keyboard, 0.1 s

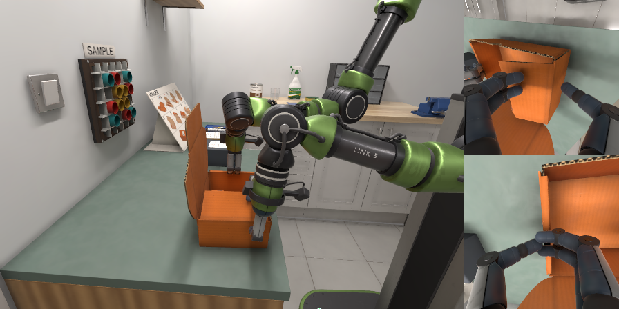R 15 347 705, -1 100 9, 0 9 -100, 0, tips 0 -7 127, 12 1 126, -12 1 127. L 58 333 461, -11 84 53, -7 52 -85, 56, tips 0 38 135, 12 -34 135, -12 -36 136. Base. Camera 1240, 1 38 93, 100 -3 0

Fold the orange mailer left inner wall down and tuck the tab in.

L> d1 f5 w3 k2 z2 index 0 -1 0
